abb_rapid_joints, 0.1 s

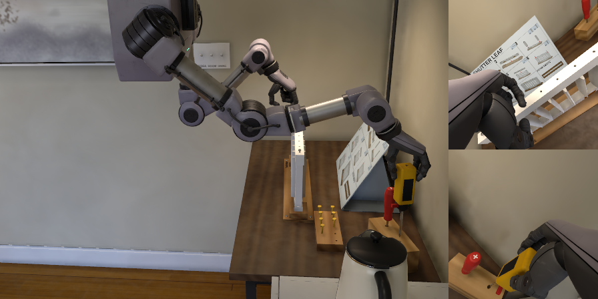R joints 42 -6 64 2 -69 -11, 699 -194 274, 1 0 -100, 97 23 0, 35, tips 15 22 124, 23 72 125, 5 72 125, -13 72 122, -32 67 109. L joints -3 2 139 0 -106 0, 370 286 306, -12 5 -99, -99 0 12, 9, tips 15 -29 108, 22 -63 109, 5 -43 74, -11 -40 66, -27 -37 60. Torso joints 673. Base. Camera 384 -1460 853, -12 92 -37, 99 12 -3
T_ROB_R: MoveAbsJ [41.6,-6.0,64.2,1.9,-69.2,-10.7], vmax, fine, tool0;
T_ROB_R: g_MoveTo 35.4;
T_ROB_R: Set_thumb [15.0,21.9,124.1];
T_ROB_R: Set_index [22.7,72.1,125.4];
T_ROB_R: Set_middle [5.0,72.4,125.4];
T_ROB_R: Set_ring [-13.0,72.2,121.8];
T_ROB_R: Set_little [-32.2,66.7,109.0];
T_ROB_L: MoveAbsJ [-2.7,2.4,138.6,-0.2,-106.0,-0.5], vmax, fine, tool0;
T_ROB_L: g_MoveTo 8.9;
T_ROB_L: Set_thumb [15.4,-29.3,107.8];
T_ROB_L: Set_index [22.4,-63.1,109.3];
T_ROB_L: Set_middle [5.0,-43.3,73.8];
T_ROB_L: Set_ring [-11.3,-40.1,66.0];
T_ROB_L: Set_little [-27.0,-37.4,59.5];
Set_torso [672.8];
Set_base [0.0,0.0,0.0];

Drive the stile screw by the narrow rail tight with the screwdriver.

T_ROB_R: MoveAbsJ [42.2,-6.1,65.1,1.8,-70.8,-10.6], vmax, fine, tool0;
T_ROB_R: g_MoveTo 20.8;
T_ROB_R: Set_thumb [21.0,69.9,101.1];
T_ROB_R: Set_index [20.7,44.1,116.1];
T_ROB_R: Set_middle [5.0,56.4,120.1];
T_ROB_R: Set_ring [-12.0,64.9,119.8];
T_ROB_R: Set_little [-32.6,66.4,109.0];
T_ROB_L: g_MoveTo 9.1;
T_ROB_L: Set_index [22.3,-63.2,109.3];
T_ROB_L: Set_middle [5.0,-43.5,73.1];
T_ROB_L: Set_ring [-11.4,-40.1,65.3];
T_ROB_L: Set_little [-27.3,-37.3,58.9];
Set_base [0.0,-0.1,0.0];
